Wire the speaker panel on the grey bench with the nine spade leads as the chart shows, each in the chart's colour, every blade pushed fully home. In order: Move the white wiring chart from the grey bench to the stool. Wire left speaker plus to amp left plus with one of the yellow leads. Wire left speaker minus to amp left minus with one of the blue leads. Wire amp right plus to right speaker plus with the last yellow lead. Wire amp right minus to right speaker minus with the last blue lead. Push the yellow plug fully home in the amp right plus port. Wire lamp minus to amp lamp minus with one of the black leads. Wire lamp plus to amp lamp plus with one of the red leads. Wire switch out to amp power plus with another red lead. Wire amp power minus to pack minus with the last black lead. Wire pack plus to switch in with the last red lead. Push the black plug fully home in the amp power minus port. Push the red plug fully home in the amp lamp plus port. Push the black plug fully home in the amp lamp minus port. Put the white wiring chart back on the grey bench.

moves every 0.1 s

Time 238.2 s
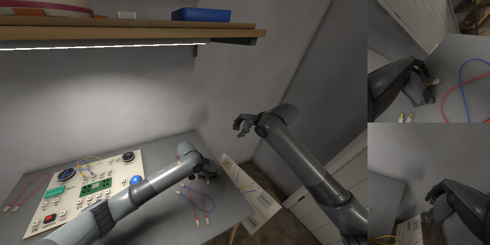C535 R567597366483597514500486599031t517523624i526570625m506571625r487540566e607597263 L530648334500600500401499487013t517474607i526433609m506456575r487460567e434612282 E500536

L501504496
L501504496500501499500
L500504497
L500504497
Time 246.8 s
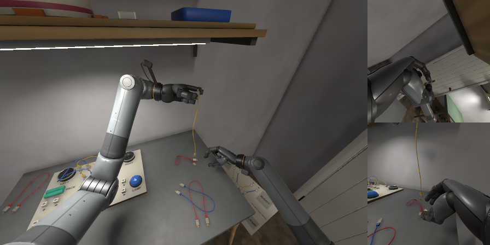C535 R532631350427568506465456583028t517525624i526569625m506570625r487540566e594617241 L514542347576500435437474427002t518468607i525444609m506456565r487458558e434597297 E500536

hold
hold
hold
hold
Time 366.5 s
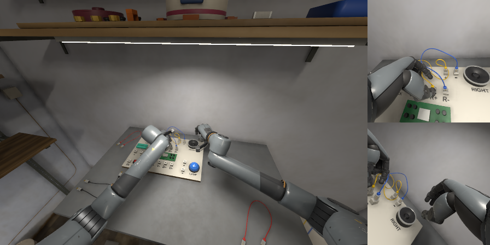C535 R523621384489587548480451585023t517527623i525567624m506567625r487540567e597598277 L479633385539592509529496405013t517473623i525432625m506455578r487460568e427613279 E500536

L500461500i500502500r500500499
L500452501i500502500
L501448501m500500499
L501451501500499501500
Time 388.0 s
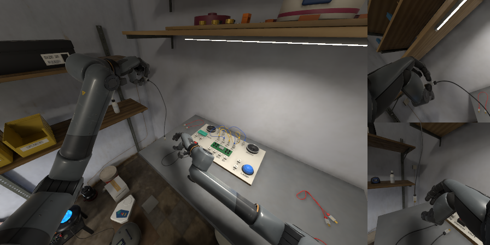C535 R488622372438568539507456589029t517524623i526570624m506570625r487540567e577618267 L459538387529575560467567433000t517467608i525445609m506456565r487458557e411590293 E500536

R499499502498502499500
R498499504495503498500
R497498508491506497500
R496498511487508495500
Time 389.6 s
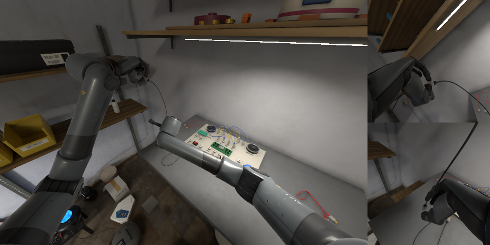C535 R475621384464593511537503593029t517524623i526570624m506570625r487540567e553594299 L459538387529575560467567433000t517467608i525445609m506456565r487458557e411590293 E500536

R497500499
hold
hold
hold
Rt500505500i500496500m500495500
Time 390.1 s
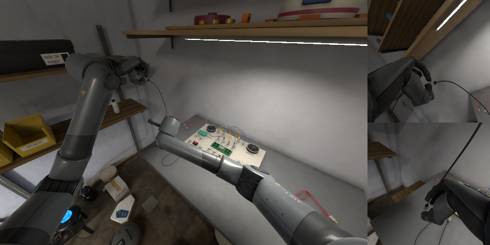C535 R474621383464593511537503593029t517524623i526570624m506570625r487540567e553593300 L459538387529575560467567433000t517467608i525445609m506456565r487458557e411590293 E500536

hold
Rt500505500i500496500m500495500
Rt500504500i500496500m500495500
Rt500504500i500496500m500495500
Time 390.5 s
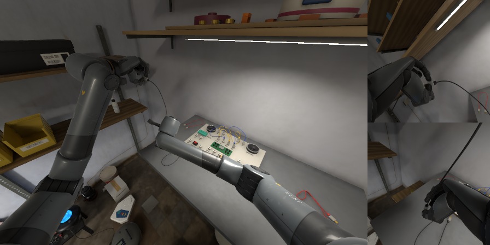C535 R474621383464592511537503593019t517529623i525565624m506564625r487540567e553593300 L459538387529575560467567433000t517467608i525445609m506456565r487458557e411590293 E500536

Rt500504500i500496500m500495500
Rt500504500i500496500m500495500
Rt500504500i500496500m500495500
Rt500504500i500496500m500495500
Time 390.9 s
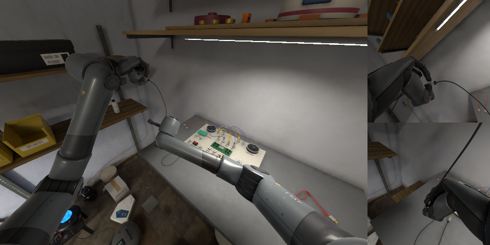C535 R474621383464592511537503593007t517535623i525560624m506557625r487540567e553593300 L459538387529575560467567433000t517467608i525445609m506456565r487458557e411590293 E500536

Rt500504500i500496500m500494500
Rt500504500i500496500
Rt500501500i500499500m500499500
Rt501510496i500495498m500496497r500500499
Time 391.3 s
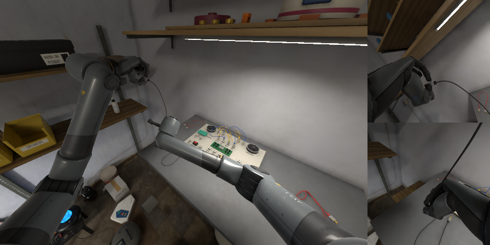C535 R474621383464592511537503593001t517537624i524557625m506552625r487540567e553593300 L459538387529575560467567433000t517467608i525445609m506456565r487458557e411590293 E500536

Rt502520491i499490495m500491494r500500497
Rt503527488i499486494m500488493
Rt504524489i499485494m500492495r500500497
Rt504522490m500492496r500500497
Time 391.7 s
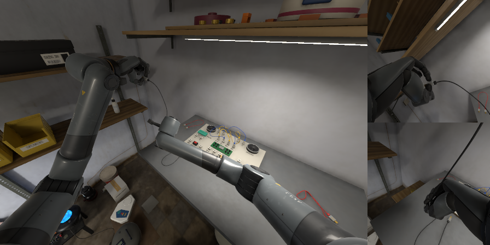C535 R474621383464592511537503593000t516542622i524558625m506547622r487540564e553593300 L459538387529575560467567433000t517467608i525445609m506456565r487458557e411590293 E500536

Ri499483493r500500497
Rr500500497
Rt504522490r500500497
hold
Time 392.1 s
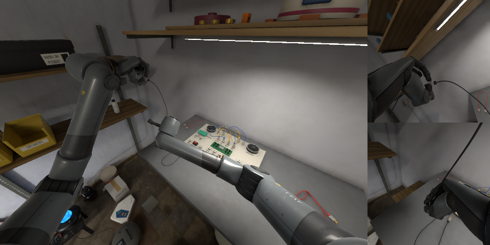C535 R474621383464592511537503593000t516541622i524558625m506547622r487540560e553593300 L459538387529575560467567433000t517467608i525445609m506456565r487458557e411590293 E500536

R501497500500500499500m500492495r500501498 L500502499
R504493500501500498500 L498507499498500499500
R507487499502500497500 L496514499496500497500
R511480499502500496500r500501499 L493522498495501496500
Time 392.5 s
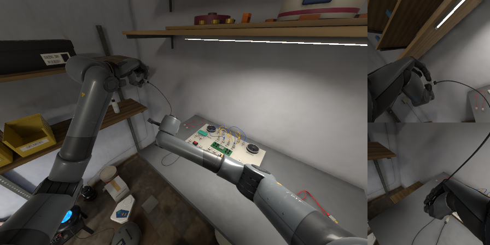C535 R476618383466593513537501593000t516541622i524558625m506547622r487541558e554592300 L458542386530576558469565431000t517467608i525445609m506456565r487458557e411591292 E500536

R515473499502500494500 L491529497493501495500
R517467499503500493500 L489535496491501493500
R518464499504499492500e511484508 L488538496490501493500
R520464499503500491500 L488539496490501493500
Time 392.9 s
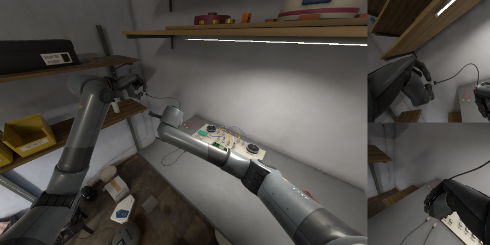C535 R482607383474595516537494593000t516541622i524558625m506547622r487542557e558587303 L455554385537579549473560425000t517467608i525445609m506456565r487458557e409599286 E500536

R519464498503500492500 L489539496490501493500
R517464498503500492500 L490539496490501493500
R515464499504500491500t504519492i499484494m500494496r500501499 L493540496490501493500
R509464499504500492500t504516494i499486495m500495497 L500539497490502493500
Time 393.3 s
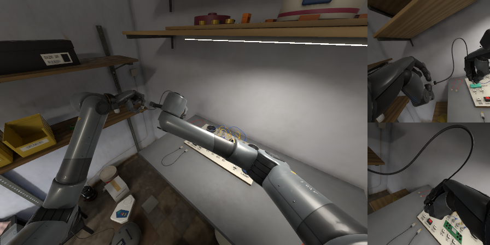C535 R491590383488597522535484592000t516541622i524557625m506547622r486543557e561581305 L450573383547581535478549416000t517467608i525445609m506456565r487458557e409605278 E500536

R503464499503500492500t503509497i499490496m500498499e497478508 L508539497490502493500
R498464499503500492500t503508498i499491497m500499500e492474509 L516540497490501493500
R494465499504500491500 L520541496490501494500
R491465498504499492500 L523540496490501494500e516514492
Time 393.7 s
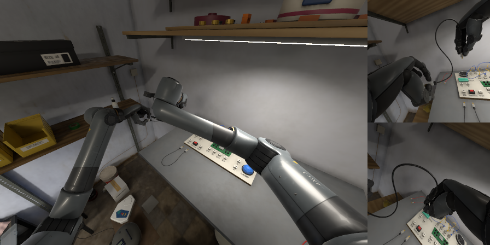C535 R491574382499596527532475591000t517540623i524557625m506547623r486543556e558571309 L456591381556580522480539410000t517467608i525445609m506456565r487458557e413611274 E500536

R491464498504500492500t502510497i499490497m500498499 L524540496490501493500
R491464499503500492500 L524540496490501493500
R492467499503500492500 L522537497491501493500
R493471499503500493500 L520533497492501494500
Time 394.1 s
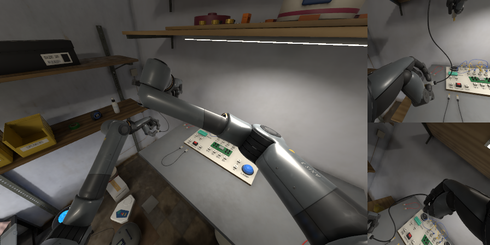C535 R488559382511594531529467590000t517540623i524557625m506547623r486543556e551560311 L467607379565576509482527405000t517467608i525445609m506456565r487458557e419616270 E500536

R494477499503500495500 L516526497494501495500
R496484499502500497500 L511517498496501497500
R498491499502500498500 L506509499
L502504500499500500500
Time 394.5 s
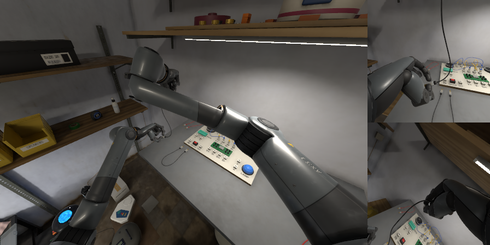C535 R486552382516592534527462589000t517540623i524557625m506547623r486543556e548555311 L472616378568573503482521404000t517467608i525445609m506456565r487458557e422618269 E500536

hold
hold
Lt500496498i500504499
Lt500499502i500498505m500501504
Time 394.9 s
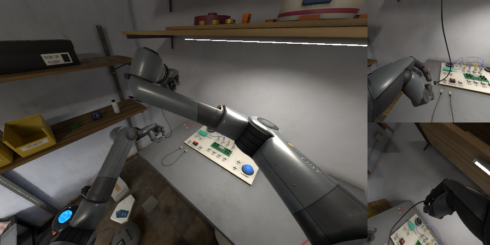C535 R486552382516592535526462589000t517540623i524557625m506547623r486543556e548555311 L472616378568573503482521404000t517467608i525445610m506456565r487458557e422618269 E500536

Lt499512512i501482515m500501521r500500502
Lt497531516i503462516m500481548r500501505
Lt500542511i504457508m500448553r500502507
Lt501530503m500439535r500502507
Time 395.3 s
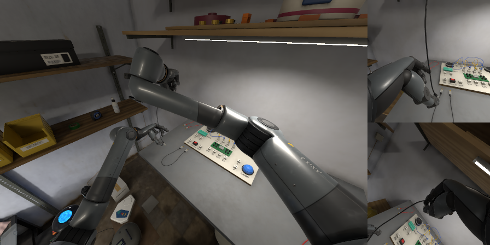C535 R486552382516592535526462589000t517540623i524557625m506547623r486543556e548555311 L472616378568573503482521404072t516502624i528403626m506425622r487460563e422618269 E500536

Lt502517498
Lt501506498i501494498m500480500r500500502
hold
hold
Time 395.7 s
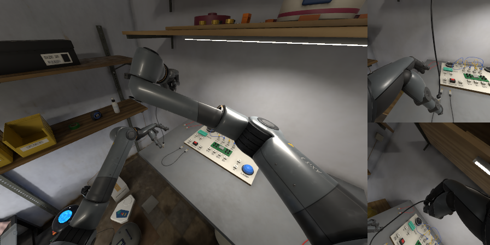C535 R486552382516592535526462589000t517540623i524557625m506547623r486543556e548555311 L472616378568573503482521404096t517512622i529395624m506394625r487460567e422618269 E500536

hold
hold
hold
hold
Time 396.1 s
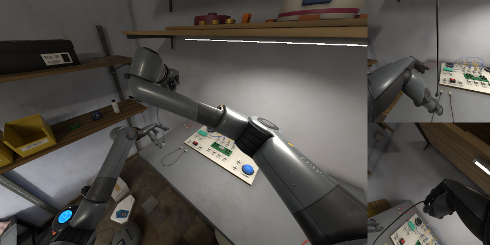C535 R486552382516592535526462589000t517540623i524557625m506547623r486543556e548555311 L472616378568573503482521404096t517513622i529395624m506393625r487460567e422618269 E500536

hold
Rt503511497i499489496m500497499
L498501499501499500500
L495502497502497500500
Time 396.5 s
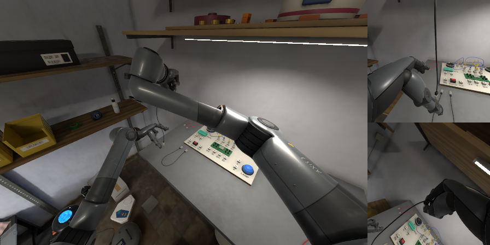C535 R486552382516592535526462589000t517539624i524557625m506547623r486543556e548555311 L472616378568573504483521404096t517513622i529395624m506393625r487460567e422618269 E500536

L491504494504493500500
L486505490506489500500
L481507487508486501500
L477509485509483502500
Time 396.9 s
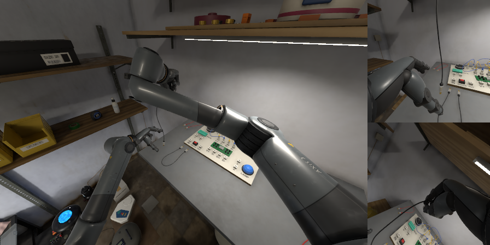C535 R486552382516592535526462589000t517539624i524557625m506547623r486543556e548555311 L466618375566572520497530405096t517513622i529395624m506393625r487460567e424623258 E500536

L477510485509483501500
R501499500 L479509487509485501500e509509463
L484507490507488501500e502504471
L489505493505492501500e501502480
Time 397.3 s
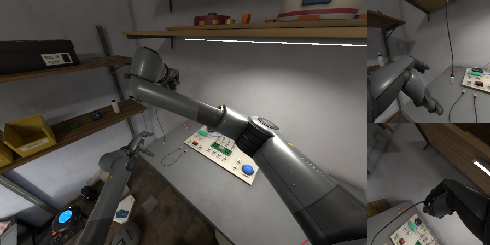C535 R486551382516592535526462589000t517539624i524557625m506547623r486543556e548555311 L456622370557569545519542411096t517513622i529395624m506393625r487460567e427627242 E500536

L494503496503495501500e501502489
Le500501496
hold
R500500500
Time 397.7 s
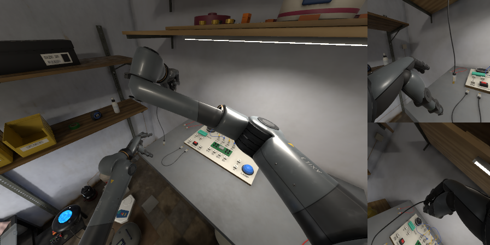C535 R486551382516592535526462589000t517539624i524557625m506547623r486543556e548555311 L454622369555568548522544413096t517513622i529395624m506393625r487460567e428627239 E500536

hold
hold
hold
hold
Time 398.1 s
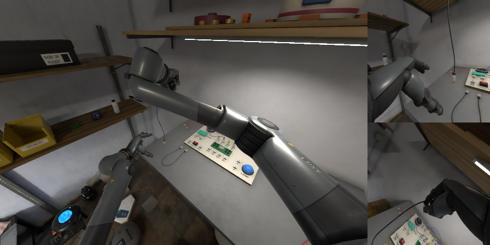C535 R486551382516592535526462589000t517539624i524557625m506547623r486543556e548555311 L454622369555568548522544413096t517513622i529395624m506393625r487460567e428627239 E500536

hold
hold
hold
hold
hold
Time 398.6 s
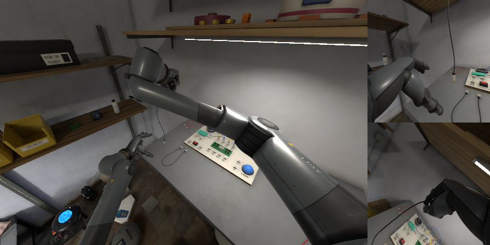C535 R486551382516592535526462589000t517539624i524557625m506547623r486543556e548555311 L455622369555568548521544413096t517513622i529395624m506393625r487460567e428627240 E500536

hold
hold
hold
hold
hold
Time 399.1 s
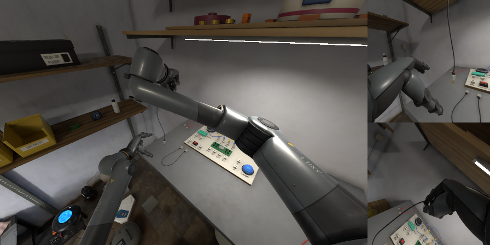C535 R486551382516592535526462589000t517539624i524557625m506547623r486543556e548555311 L455622369555568548521544413096t517513622i529395624m506393625r487460567e428627240 E500536

hold
hold
hold
hold
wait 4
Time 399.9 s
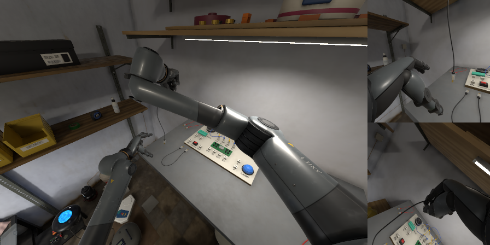C535 R486551382516592535526462589000t517539624i524557625m506547623r486543556e548555311 L455622369555568548522544413096t517513622i529395624m506393625r487460567e428627240 E500536

hold
hold
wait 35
L502499500498498500500t500488502i499505501m500505500
L504498500495496501500t500483502i499511501m500510500e507501504
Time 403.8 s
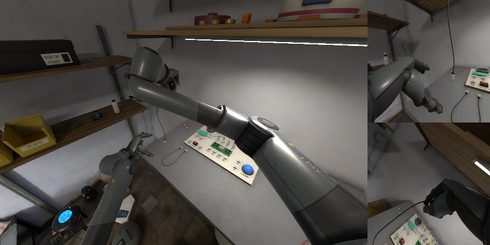C535 R486551382516592535526462589000t517539624i524557625m506547623r486543556e548555311 L455622369555569548523543412096t517510622i529397624m506394625r487460567e429628240 E500536

L506496501491492503500t500483501i499511500m500512500e505500510
L508495503488489504500t500487500i499508499m500512500e504499516
L510493504485486505500t500488500i499508499m500512500e503497525
L511493504482483506500t500486500i499511500m500512500e500494534
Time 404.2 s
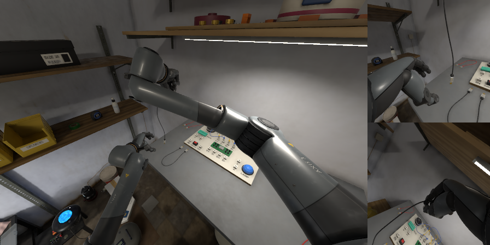C535 R486551382516592535526462589000t517539624i524557625m506547623r486543556e548555311 L458621370544579542534529411064t517490624i527410625m506410625r487460567e431627247 E500536

L511492505481482507500t500485500i499512500m500512500e497490542
L512492505481482507500t500490500i499512500m500512500e497486547
L512494505483484506500t500498500i499512500m500512500e506485544
L514495505486487505500t500499500i500505500m500505500e510485539
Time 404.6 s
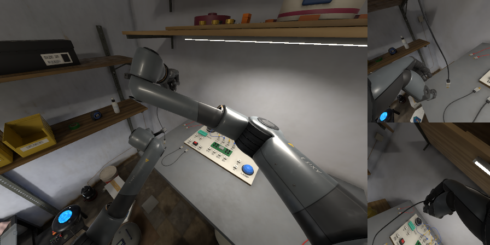C535 R486552382516592535526462589000t517539624i524557625m506547623r486543556e548555311 L462618372524593527557508419034t517478624i526428625m506427625r487460567e431622265 E500536

L518497504490491503500t500499500i500505500m500505500e507486532
L520499503493494502500t500497499i500502499m500502499r500500499e506488524
L519501503496497501500t500499500i500502500m500502500r500499500e503490517
L517501503t500499500i500501500m500501500e499492512
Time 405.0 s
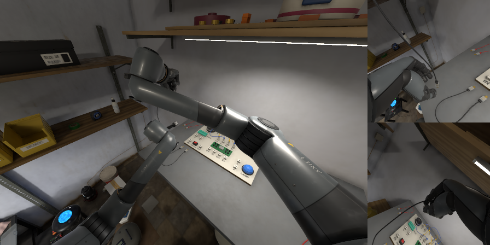C535 R486551382516592535526462589000t517539624i524557625m506547623r486543556e548555311 L470618373520596520564503423029t517476623i526430625m506430624r487460566e434617276 E500536

L512501502t500496499i500503499m500503499r500500498e498495507
L508501501t500499500i500501500m500501500r500501500
L504500501t500501500r500500501
Li500499501
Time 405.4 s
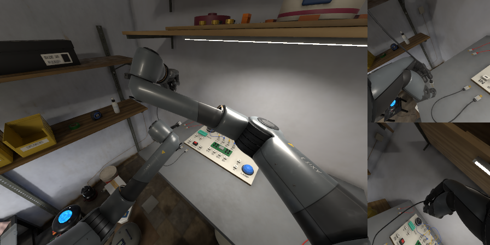C535 R486552382516592535526462589000t517539624i524557625m506547623r486543556e548555311 L473619374520596520564503423027t517475623i526431625m506431624r487460566e434616278 E500536

hold
hold
Lt500496500i499506500m500505500
hold
Li499506500m500505500
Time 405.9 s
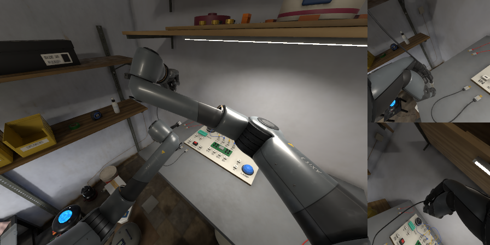C535 R486552382516592535526462589000t517539624i524557625m506547623r486543556e548555311 L473619374520596520564503423020t517472623i525436625m506435625r487459567e434615278 E500536

Lt500497501i499506500m500505500
Li499506500m500505500
Lt500496500i499507499m500505500
Lt500494500i499507500m500505500
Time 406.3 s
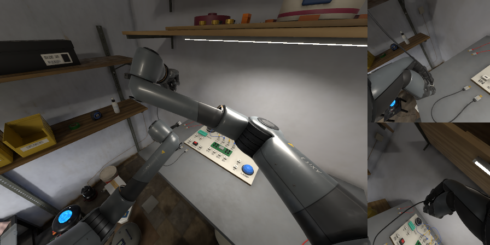C535 R486552382516592535526462589000t517539624i524557625m506547623r486543556e548555311 L473619374520596520564503423010t517469624i524444625m506441625r487459567e434616278 E500536

Lt500494500i499506500m500505500
Lt500495500m500505500
Lt500499500i500502499m500505500
Lt501488496i499508497m500504498r500500499
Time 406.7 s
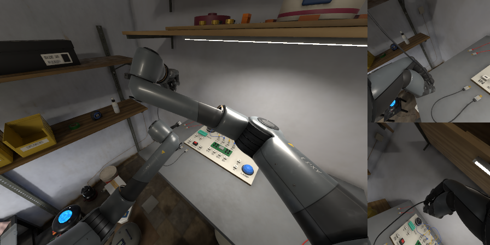C535 R486552382516592535526462589000t517539624i524557625m506547623r486543556e548555311 L473619374520596520564503423003t517466624i524447625m506447625r487459567e434616278 E500536

Lt502478491i499513495m500507495r500500497
Lt504471487i499517493m500509493
Li499518492r500500497
Lt506476490i498520491m500506497r500500497
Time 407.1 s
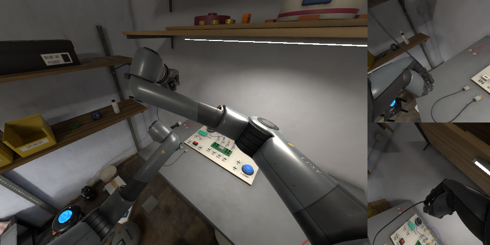C535 R486552382516592535526462589000t517539624i524557625m506547623r486543556e548555311 L473619374520596520564503423000t515460622i524446626m506452621r487459564e434616278 E500536

Lt506477490i498521491r500500497
R501502498499501501500 L500499499501501500500r500500497
R503505495498502504500 L498497498502504501500i498521491m500506497r500500497
R506511490497505508500e507509500 L494494497503509503500t505475489i498519492
